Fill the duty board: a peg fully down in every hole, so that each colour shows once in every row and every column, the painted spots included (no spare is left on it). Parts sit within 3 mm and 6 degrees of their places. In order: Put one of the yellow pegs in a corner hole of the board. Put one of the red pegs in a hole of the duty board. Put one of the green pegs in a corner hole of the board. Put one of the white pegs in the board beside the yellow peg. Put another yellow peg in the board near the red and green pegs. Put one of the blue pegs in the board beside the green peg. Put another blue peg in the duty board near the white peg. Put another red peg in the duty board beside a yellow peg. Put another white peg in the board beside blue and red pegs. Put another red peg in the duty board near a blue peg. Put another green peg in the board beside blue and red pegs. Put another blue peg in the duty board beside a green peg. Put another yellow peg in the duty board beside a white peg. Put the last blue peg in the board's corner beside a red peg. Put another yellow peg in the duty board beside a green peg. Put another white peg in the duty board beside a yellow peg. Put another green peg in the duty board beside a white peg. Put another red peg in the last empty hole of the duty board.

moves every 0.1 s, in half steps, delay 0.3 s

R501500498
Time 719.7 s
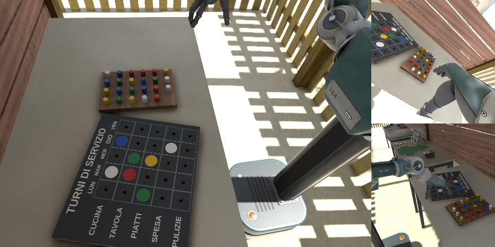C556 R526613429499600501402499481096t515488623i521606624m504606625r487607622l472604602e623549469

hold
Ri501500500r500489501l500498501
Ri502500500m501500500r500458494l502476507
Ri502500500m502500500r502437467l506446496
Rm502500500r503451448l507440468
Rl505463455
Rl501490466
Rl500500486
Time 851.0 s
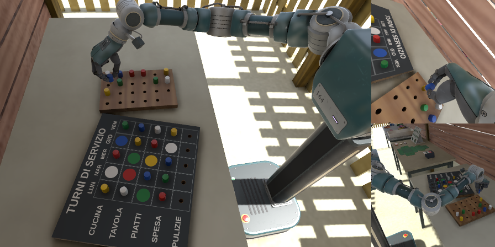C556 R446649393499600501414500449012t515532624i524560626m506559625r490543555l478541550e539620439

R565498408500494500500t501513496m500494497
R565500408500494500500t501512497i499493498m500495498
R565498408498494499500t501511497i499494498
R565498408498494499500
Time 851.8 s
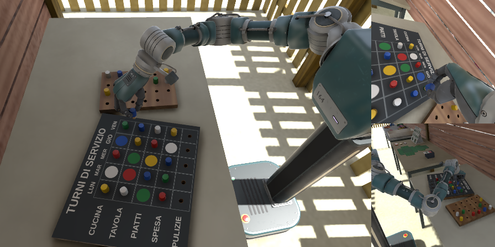C556 R471648356499600500419499442012t515532624i524559625m506559625r490543555l478541550e538626433

R565498408500494500500t501508498m500497499
R564498410500494500500i499495499
R563500408498494499500t501510497i499494498m500496498
R563504408500494500500r500500499
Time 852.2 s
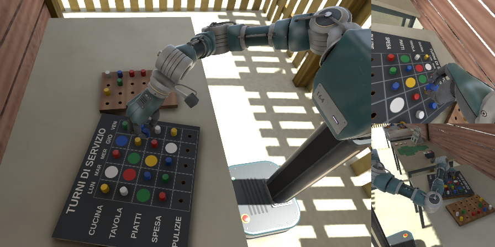C556 R485648335500600500421500438013t515532624i524560626m506560625r490543556l478542551e534628424

R565508408500494500500t501509497
R567510407500494500500l501500499
R564520410500494500500
R556532420500494500500
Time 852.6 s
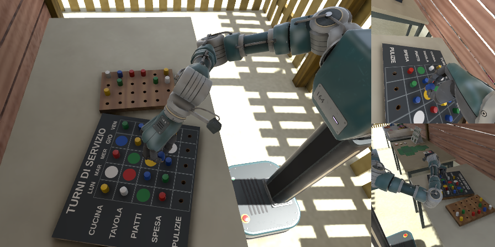C556 R497649317500600500424500435013t515532624i524559625m506559625r490543556l478541551e531631410

R542542441
R529550461e510520478
R516548478500498500500
R508534490
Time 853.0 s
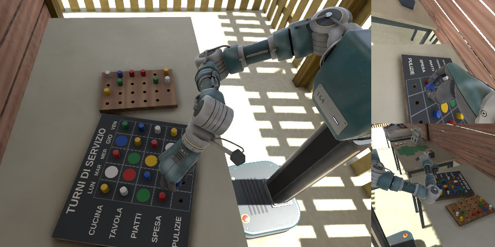C556 R507656302500600500426500433013t515531624i524559625m506559625r490543556l478541550e531636397

R504518495
R503508499
hold
hold
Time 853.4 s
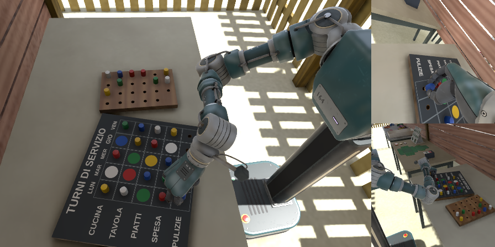C556 R508663300500600500427500432013t515531624i524559625m506559625r490543556l478541550e533638396

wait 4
R501500498
R499504496
R499508496
R501512496
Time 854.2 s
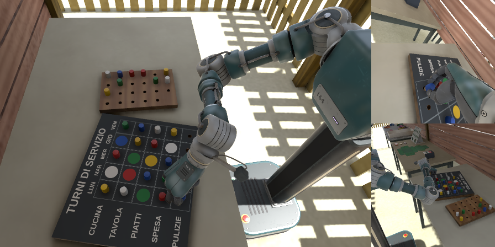C556 R508663300500600500427500432013t515531624i524559625m506559625r490543556l478541550e533638396

R503512499
R503512499
R503512499
R503512499
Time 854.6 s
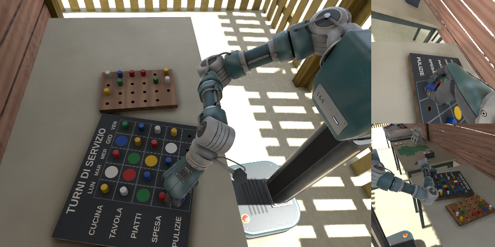C556 R507665300500600500427500432013t515531624i524559625m506559625r490543556l478541550e533639396

R503512499
R503512499
hold
hold
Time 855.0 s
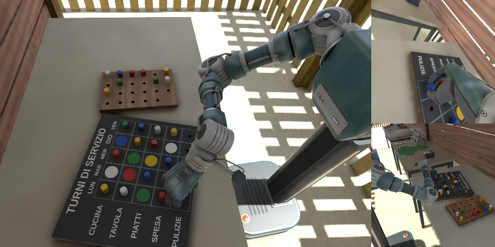C556 R507668300500600500427500432013t515531624i524559625m506559625r490543556l478541550e534640397

hold
R503500499t501506498i499497499m500498499
R503502499t500501500i500499500m500499500
Rt500499500i500501500m500501500
Rt500499500i500501500m500502500
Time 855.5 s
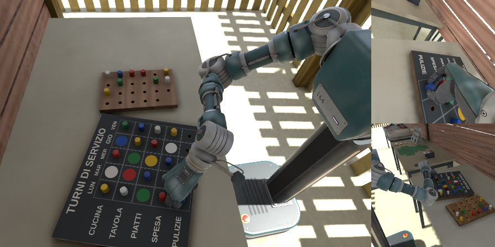C556 R508669300500600500427500432013t515531624i524560625m506560625r490543556l478541550e534641397

R502496501t500498500i500502500m500502500
R502488501t500497500i500503500m500503500
R500466500t500493500i500510500m500508500r500498502l500499502
R497446503499502502500m500509500r500499504l500498505
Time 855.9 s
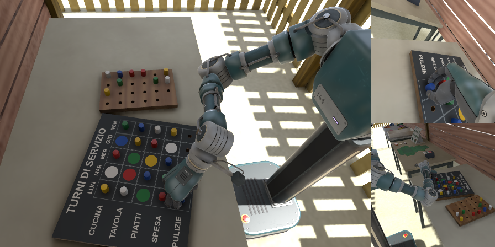C556 R508669300500600500427500432017t515530624i524561626m506561625r490543556l478541550e534641397

R484438522499504502500r500497505l500499504
R469444544500506500500r500499506l501499506
R450462569500510500500r500500504
R438478586500512500500r500501503l501499504
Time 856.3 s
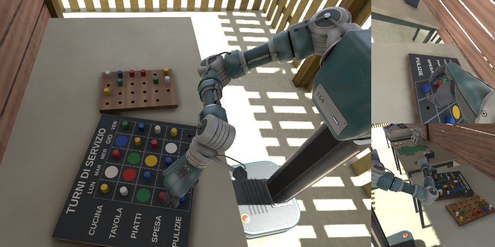C556 R506660302499600500426499433032t515523624i524571626m506570625r490541560l478540554e532638397

R432492595500514500500r500500502e505480576
R432496595500514500500r500500502l500500501
R431498592500514500500
R433500593502514501500r500500501
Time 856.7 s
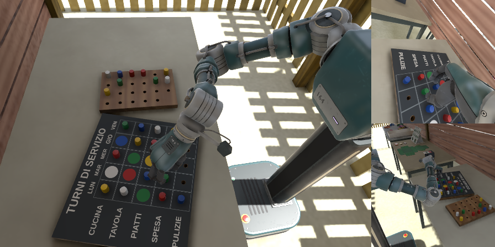C556 R493654321500600500420499440034t514523624i524571626m506571625r490541565l479539559e532634410

R433500593502514501500
R433500593500514500500
R431500592500514500500
R430498594502514501500
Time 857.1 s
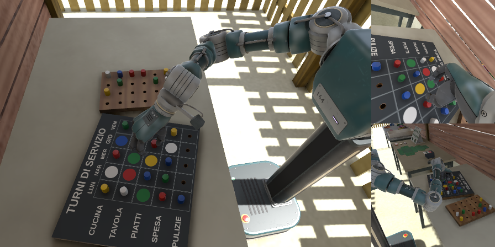C556 R480654337500600500415500447034t514522624i524571626m506571625r490541566l478539560e535630423

R432500595502514501500
R433498593500514500500
R433500593500514500500
R433498593502514501500e503478522
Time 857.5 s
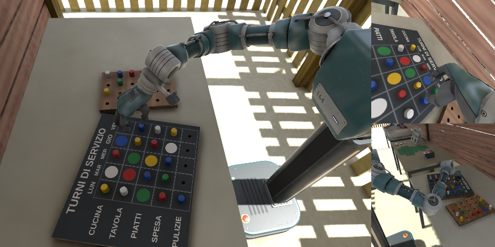C556 R466654357500600500411500455034t514522624i524571626m506571625r490541566l479539560e537627431

R433502593501514503500
R433506593501514503500
R434512591500512500500
R437514588500512500500
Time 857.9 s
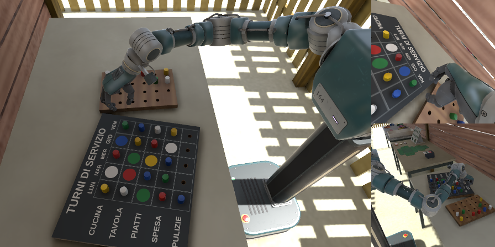C556 R451655379500600500406500465034t514522624i524571626m506571625r490541566l479539560e538624436

R449520573501510503500
R462524552501508503500
R478522531501506503500
R490516516
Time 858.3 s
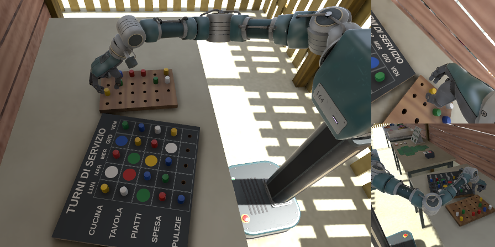C556 R439659395500600500404500472034t514522624i524571626m506571625r490541566l479539560e537622435

R499510504
hold
hold
R503498499
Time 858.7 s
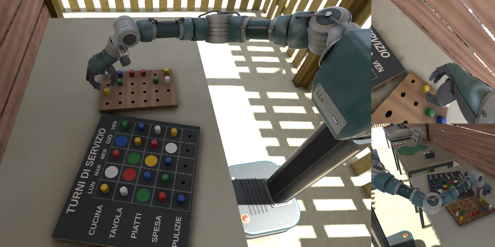C556 R436662399500600500403500474034t514522624i524571626m506571625r490541566l479539560e537623434

hold
R503506499t501504500i500493499m500495500
R503518497t501510500i500488499m500489500
R503530497t500511500i500492500
R503532499t500505500i500496500m500495500
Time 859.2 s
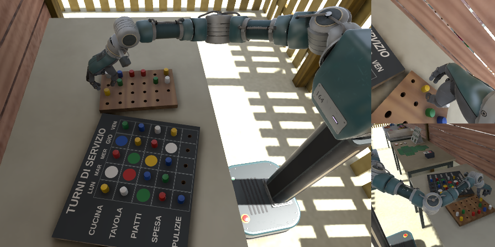C556 R436663399499600500403500474028t515525624i524567625m506568625r490541566l479539560e537623434

R503524499t500502500i500498500m500498500
R504514499i499499500
R504508499t501507498i499497499m500497499r500500499l500500499
R503502499t501513496i499494498m500494497r500500497l501500497
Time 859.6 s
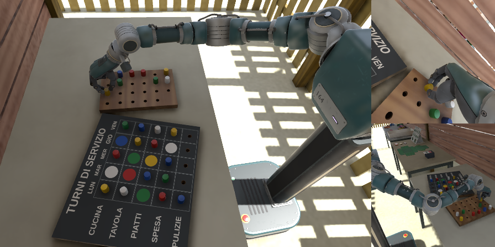C556 R436668399499600500403499474015t515531624i524561625m506561625r490541566l479539560e537625433

Rt501515495i499493498m499493497
Ri499493498m499493497r500500497l501501497
Rr500500497l501501497
Rt501511497m500494498
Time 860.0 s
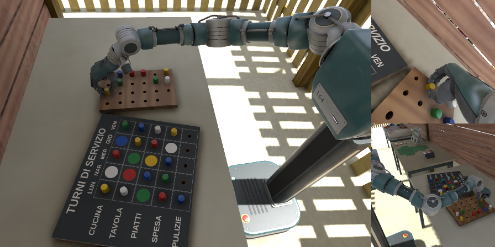C556 R436669399500600500403500474012t515533624i524561625m506560625r490540563l479539557e537625433

Rt501508498i498494498m500496498r500500497l500500498
Rl500500498
Rr500501497l500500498
Rm501496499l500501498
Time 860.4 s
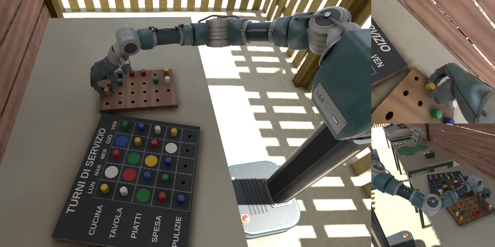C556 R436669399500600500403500474012t514533624i524561625m506560625r490540560l479540554e537625433

R503492499
R503484499r499501498l500501499
R503472499
R503460497
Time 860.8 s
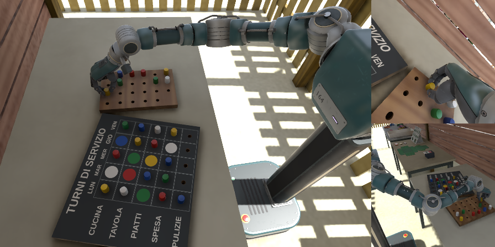C556 R436669399500600500403500474012t515533624i524561625m506559625r490541557l479541552e537625433

R506442496
R510428489500498500500
R528430468500496500500e498478512
R550442443500492500500e503484516
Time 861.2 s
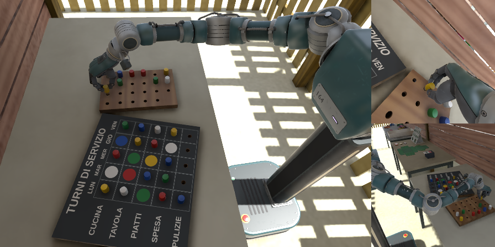C556 R436662398499600500403500474012t515533624i524561625m506559625r490542556l478541551e537623434

R567460426501488498500t501510497r500501500l500501500
R574474418501488498500t501512496i499493498m500495498
R575488414498488499500t501514496
R576496412498486499500i499492498m499494498
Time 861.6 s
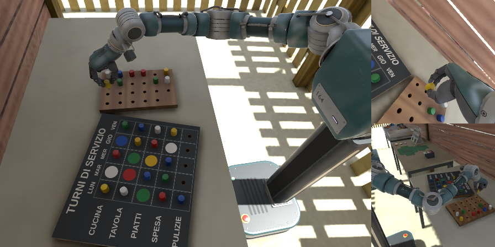C556 R446649387500600501405500468012t515533624i524561625m506559625r490542556l478542551e538620437

R577498415500486500500
R578500413501486498500i498492497m500494497
R577498415501488498500
R575498414498488499500
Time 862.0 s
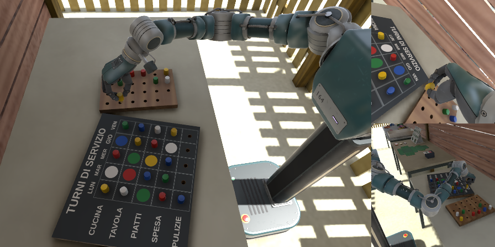C556 R461648370499600501408499460011t515534624i525561626m505559625r490543556l478542551e539623437

R575498414498486499500e491512478
R577500415500486500500e487510470
R575498414500486500500e486512463
R575500414500488500500e486516457
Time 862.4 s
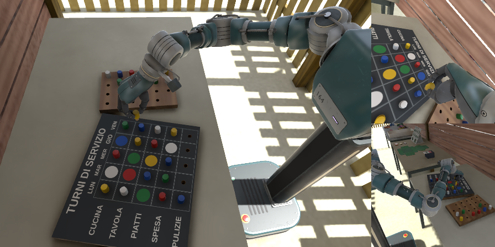C556 R476648353500600500412500452012t515533624i524561625m506559625r490543556l478542551e538626433

R577502415501488498500e484516454
R577504415500486500500
R578510413498486499500
R575516414498488499500
